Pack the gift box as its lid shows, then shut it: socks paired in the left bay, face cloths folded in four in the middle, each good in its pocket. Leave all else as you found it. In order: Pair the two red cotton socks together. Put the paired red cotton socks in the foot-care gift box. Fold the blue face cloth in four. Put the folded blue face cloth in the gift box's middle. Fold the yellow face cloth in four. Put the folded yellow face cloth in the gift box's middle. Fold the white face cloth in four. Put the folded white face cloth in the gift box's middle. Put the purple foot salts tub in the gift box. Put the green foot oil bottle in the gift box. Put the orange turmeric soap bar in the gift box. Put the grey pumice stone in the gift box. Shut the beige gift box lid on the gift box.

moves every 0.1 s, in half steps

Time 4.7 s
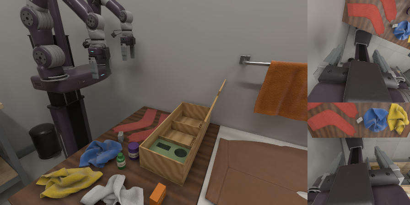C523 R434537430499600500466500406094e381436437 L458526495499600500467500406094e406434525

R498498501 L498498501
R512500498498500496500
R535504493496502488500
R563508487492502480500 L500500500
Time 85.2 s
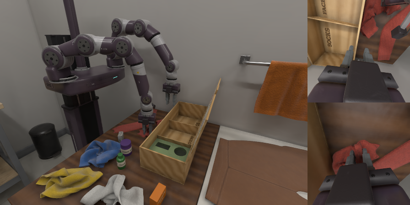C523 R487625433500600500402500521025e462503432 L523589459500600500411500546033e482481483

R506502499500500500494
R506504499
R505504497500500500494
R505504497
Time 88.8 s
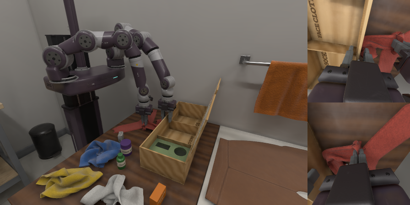C523 R482618448501600500404501527007e460495444 L516609440500600500411500546033e481498469

L496526500
L497512499
L498504501
hold
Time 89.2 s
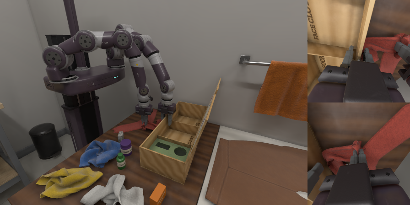C523 R482618448501600500404501527007e460495444 L516613440500600500411500546033e482501469

hold
L497498499500500500467
hold
hold
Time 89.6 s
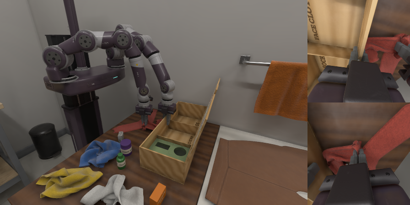C523 R482618447500600500404500527007e460495444 L516613440500600500411500545011e482501469

L496498502
L496498502499502498500
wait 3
R494498505
R489498510
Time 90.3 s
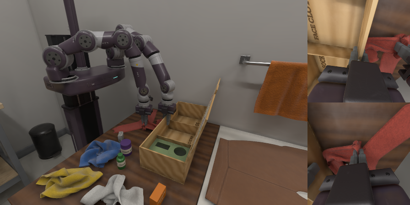C523 R482618448500600500404500527007e460495444 L516613440499600500411499545011e482501469

R486498512
R485498510
R485498510
R486498512
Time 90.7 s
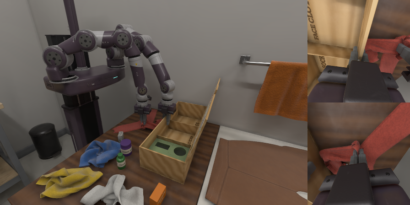C523 R480618450501600500404501527007e459495446 L516613440499600500411499545011e482501469

R484498513
R483498511
R486500507
hold
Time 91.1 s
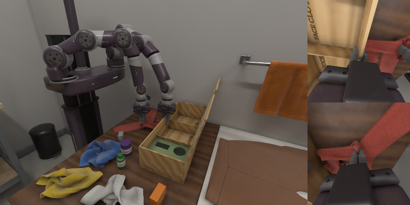C523 R478618452501600500404501527007e458494448 L515613440499600500411499545011e482501469

hold
hold
R490498503
R487498505
R484498508
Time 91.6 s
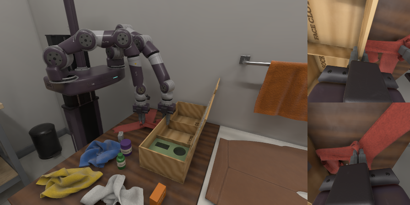C523 R478618452502600500404502527007e458494448 L515613440499600500411499545011e482501469

R484498508
R481498508
R481498508
hold
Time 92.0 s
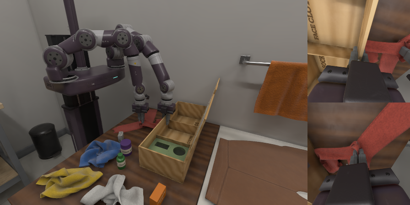C523 R477618454502600500404502527007e458494450 L515613441499600500411499545011e482501469

hold
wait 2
R484500504
R480500506
R479500507
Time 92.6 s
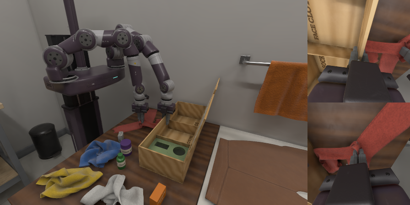C523 R476618454502600500404502527007e457494450 L515613441499600500411499545011e482501469

R480498508
R478498509
R477500508
R478500505
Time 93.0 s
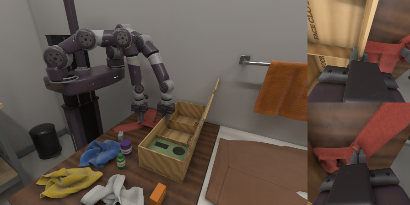C523 R475618455503600500404503527007e457494451 L515613441499600500411499545011e482501469

R480500504501500506500
hold
hold
hold
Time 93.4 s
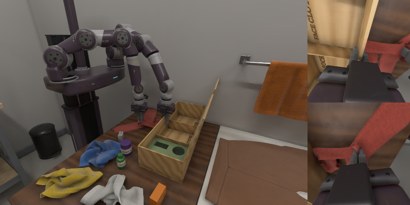C523 R475618456503600500404503528007e457494451 L514613441499600500411499545011e482501469

R480498504
R497498499500500500500 L497498499500500500500
hold
hold
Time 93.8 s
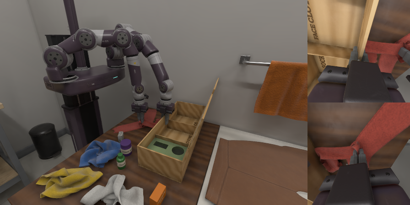C523 R476618455504600500404504528007e457494451 L514613441499600500411499545011e481500469

hold
hold
hold
R487500505504500503500
R486500503508500503500
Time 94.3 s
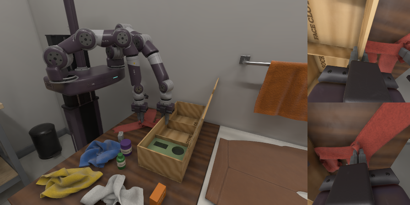C523 R476618456505600502404504528007e457494451 L514613441499600500411499545011e481500469

R488498502513500502500
R488496504517502502500
R487498505521502500500
R485498506522500500500e471512466
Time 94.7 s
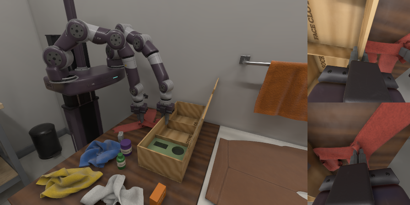C523 R476618456507599513405503530007e451495445 L514613441499600500411499545011e481500469

R485498506521500500500
R485498506521500500500
R485498506517500502500
R485498506513500502500
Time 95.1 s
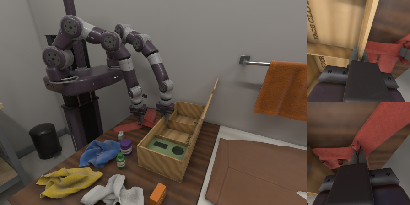C523 R476618456509597523405501531007e447497440 L514613441499600500411499545011e481500469

hold
L505498497
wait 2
L509498495
L514498493
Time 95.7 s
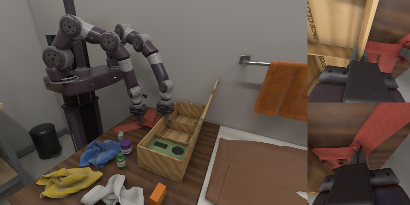C523 R475618456509596525405501531007e446498439 L514613442499600501411499545011e481500469

L517500489
L520500487
L524500485
R486502503505498504500 L525500483
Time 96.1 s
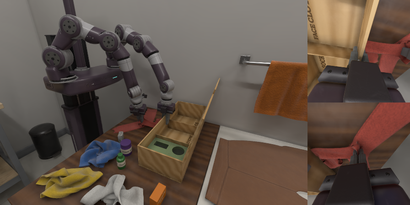C523 R476618456510596524405502531007e446498439 L515613441499600501411499546011e482501469

L524502481
L524502481
L523502483
hold
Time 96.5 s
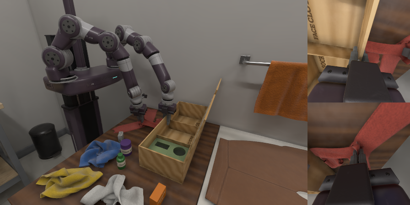C523 R476618456511596525405503532007e445498438 L516613440499600501411499546011e483502469

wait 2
R477502508 L521502484
L523502483
R477502508 L525502483
R474504507 L526502482
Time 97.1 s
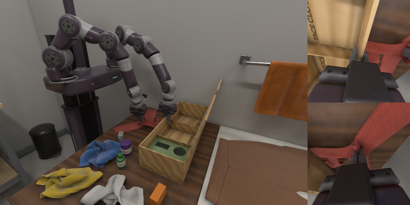C523 R476617456512596524405503532007e445498439 L517613440499600501411498546011e483503468

R474504507 L526502482
R472504508 L528502481
hold
hold
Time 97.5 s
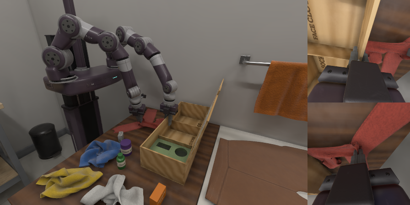C523 R475618457510596525405502531004e445498439 L519613439499600501411499546011e484504468

hold
hold
hold
L515500490
R482500505 L517500489
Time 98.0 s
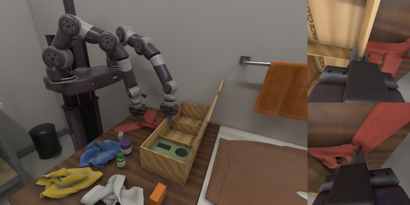C523 R475618457510596525405502531004e445498439 L519614439499600501411499546011e484504468

R480502506 L520500487
R480502506 L519500485
R480502506 L521500484
R479502507 L521500484
